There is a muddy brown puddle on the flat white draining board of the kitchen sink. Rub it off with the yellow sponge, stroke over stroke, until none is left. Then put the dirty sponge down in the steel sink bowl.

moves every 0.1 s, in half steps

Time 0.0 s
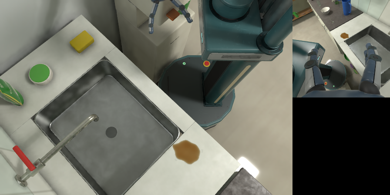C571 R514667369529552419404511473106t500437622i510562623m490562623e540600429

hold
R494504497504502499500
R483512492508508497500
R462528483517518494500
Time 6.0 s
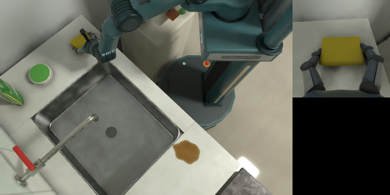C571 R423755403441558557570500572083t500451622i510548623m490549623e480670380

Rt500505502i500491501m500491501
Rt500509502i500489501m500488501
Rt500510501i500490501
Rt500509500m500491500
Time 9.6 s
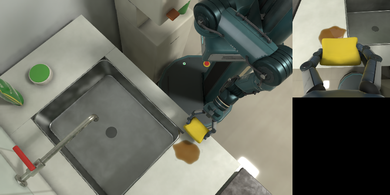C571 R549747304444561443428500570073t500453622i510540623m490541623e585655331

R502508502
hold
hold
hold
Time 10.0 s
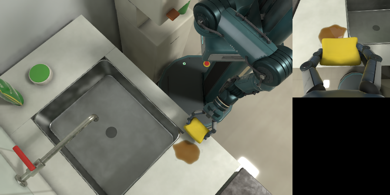C571 R549747304445561443428500570073t500453622i510540623m490541623e585656331

hold
R498500502
R496500501
R496498501
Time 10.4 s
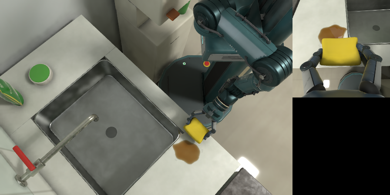C571 R549748304445561443428500570073t500453622i510540623m490541623e585656331

hold
hold
R500502502
R498512500
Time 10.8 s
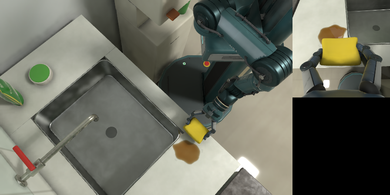C571 R549748304445561443428500570073t500453622i510540623m490541623e585656331

R492522497
R483530490
R476534481
R468522469
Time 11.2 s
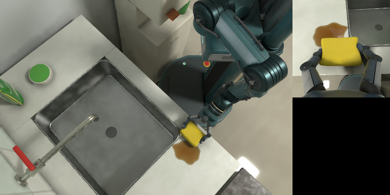C571 R545755300445561443428500570074t500452622i510540623m490541623e581662328

R459506462498498500500
R455500460t500504501
R455500460
R455500458498500502500
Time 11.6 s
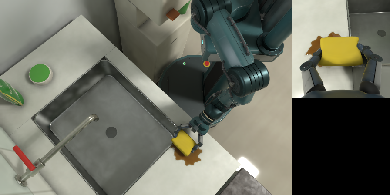C571 R536755290445560443428500569075t500451622i510541623m490541623e568663324

R457500458
R457500460
R461498458
R482498453
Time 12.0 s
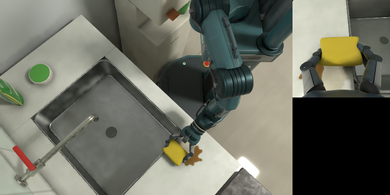C571 R528755282444560442428500570075t500451622i510541623m490541623e558664322

R506500454
R530500472498500502500
R547498496
R550498521500500500500
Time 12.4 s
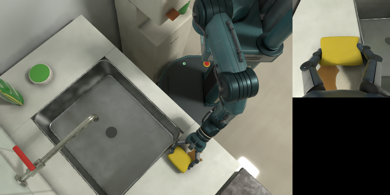C571 R534755276444559442428500570075t500452622i510541623m490541623e562665320

R545498538
R544498546502500498500
R542500546
R542500546
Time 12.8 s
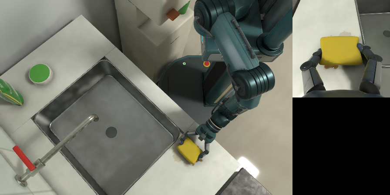C571 R544755285445560442428500569075t500452622i510541623m490541623e572663322

R543500542500500498500
R547500527502500498500
R548500505
R533498478500500500500
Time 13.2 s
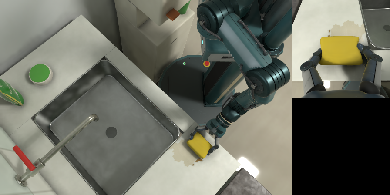C571 R554755289445561443428500569075t500452622i510541623m490542623e582663325

R512498457
R486500452
R466500457498500502500
R455500460
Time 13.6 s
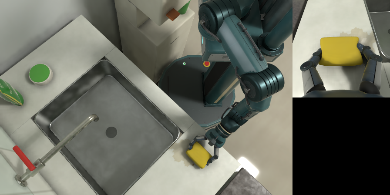C571 R550755279444560442428500570075t500452622i510541623m490542623e578664322

R455498460
R455498458498500502500
R457498458
R459492462
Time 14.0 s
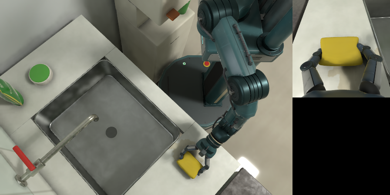C571 R541755269444559442428500570075t500452622i510541623m490542623e569666319

R462480469
R460460484500498500500
R453448506503496496500
R437458532505496493500
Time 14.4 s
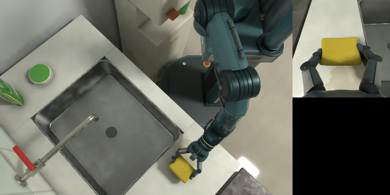C571 R531746267446561442427500568075t500452622i510541623m490542623e560659318

R422476552509496491500
R415486561512494489500
R413488561512494489500
R415488561512494489500
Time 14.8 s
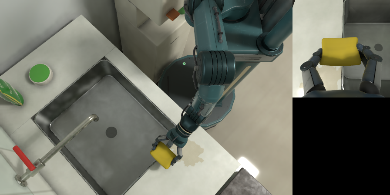C571 R513743279453570445424500565075t500452622i510540623m490542623e542649325

R417488561512494489500
R421488558511496491500
R430490551509496491500
R450494538507496493500
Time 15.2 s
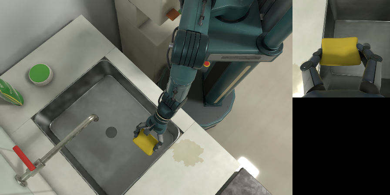C571 R496742291460577450422501562075t500452622i510540623m490542623e524643335

R470494524505498497500
R488496511
hold
hold
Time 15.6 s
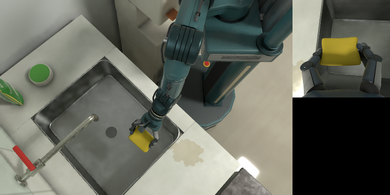C571 R494741293461578450421500562075t500452622i510540623m490542623e520642338

hold
hold
R504498503
hold
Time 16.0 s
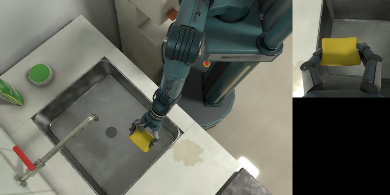C571 R494741293461578450422500562075t500452622i510540623m490542623e520642338

hold
hold
R499508504502498498500
R497520506505498497500
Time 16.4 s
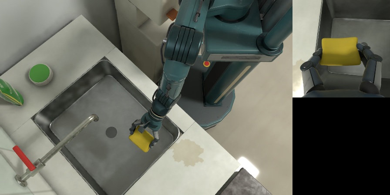C571 R494743293462579451421500561075t500452622i510540623m490542623e520643338

R493542507509496495500
R491562507511494491500
R489576509514494490500
R489586509514494490500
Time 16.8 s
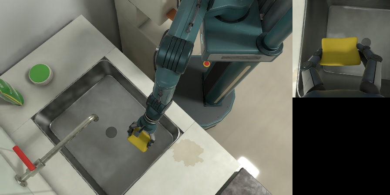C571 R491758294469585457419500558075t500452622i510540623m490542623e516653337

R491590509514492490500
R493590507511494491500
R497588506509496493500
R499584504507496495500
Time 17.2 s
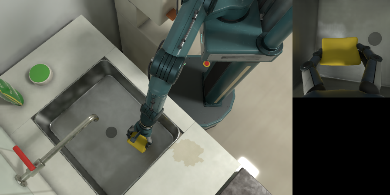C571 R490779295477590464416500555075t500452622i510540623m490542623e513672337

R500572502
R500556502502498500500
R502540502502500500500
R504532503
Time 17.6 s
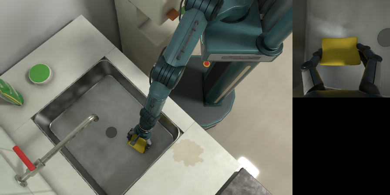C571 R490791295478591466416500554075t500452622i510540623m490542623e515687338

R502524502500500500500
R500518502
R502510502
R502502502500500500500
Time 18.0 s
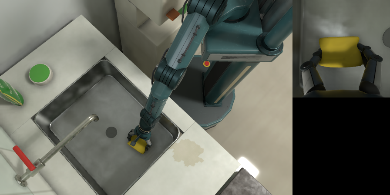C571 R490794295478591466416500554075t500452622i510541623m490542623e517693340

hold
hold
Rt500504500
Rt500499501i500502501m500502501
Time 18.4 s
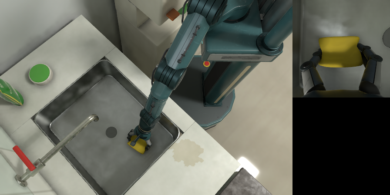C571 R489795295478591466416500554075t500452622i510541623m490542623e517693340

Rt500491502i500513502m500513502
Rt500486500i500520500m500519500
Ri500518499m500517499
Rt500493499
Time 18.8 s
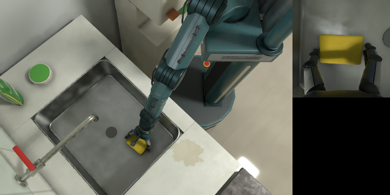C571 R489795295478591466416500554106t500438622i510562623m490562624e517693340

Ri500503499m500503499
Rt500499500
Ri500499500
R502486502
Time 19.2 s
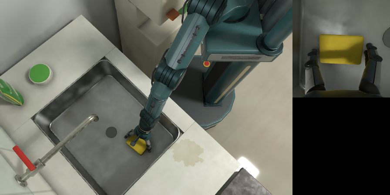C571 R489794295478591466416500554106t500436622i510563623m490563623e517693340

R502472502
R501450504498502502500
R503428505495504503500
R503410505494504503500
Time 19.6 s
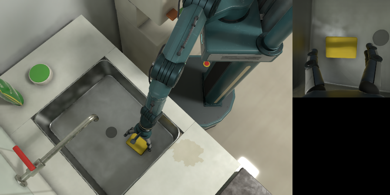C571 R489784295476590465417500555106t500436622i510563623m490563623e514680337

R503402505493504505500
R505400507491508507500
R509400509489510509500
R509400511486512510500
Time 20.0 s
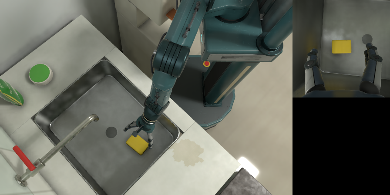C571 R491760297469586459420500561106t500436622i510563623m490563623e514659337

R510402514484514512500
R510410515484514514500
R508424513486512514500
R507446509491510509500
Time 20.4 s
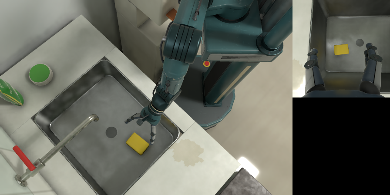C571 R492742299457577453426500568106t500436622i510563623m490563623e520643339

R505466505493506505500
R502484502
R502494502500502502500
hold
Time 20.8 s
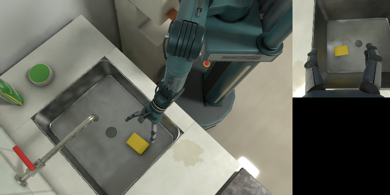C571 R492739300454576453428500570106t500436622i510563623m490563623e521640340

hold
hold
hold
hold
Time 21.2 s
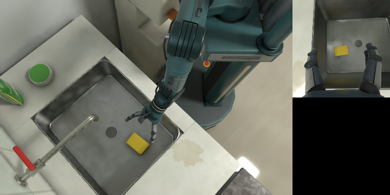C571 R492739300454576453428500570106t500436622i510563623m490563623e522640339

hold
hold
hold
hold
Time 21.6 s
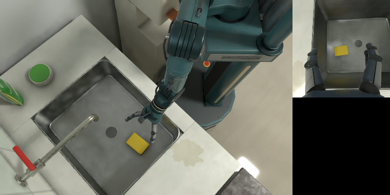C571 R492739300454576453428500570106t500436622i510563623m490563623e522640339

hold
hold
hold
hold
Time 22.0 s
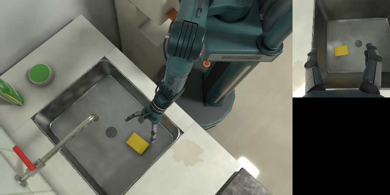C571 R492739300454576453428500570106t500436622i510563623m490563623e522640339

done
